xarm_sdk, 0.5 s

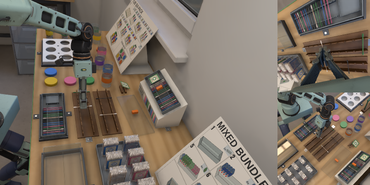R 386 85 57, 11 -32 -94, -26 90 -34, 0. Camera 480 -592 701, 13 77 -63, 98 -2 18
arm.set_servo_cartesian([386.5, 84.8, 57.5, -160.1, 0.8, -163.8])
arm.set_gripper_position(3)

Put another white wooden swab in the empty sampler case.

arm.set_servo_cartesian([277.1, 108.5, 52.4, -160.4, 0.2, -164.0])
arm.set_gripper_position(0)
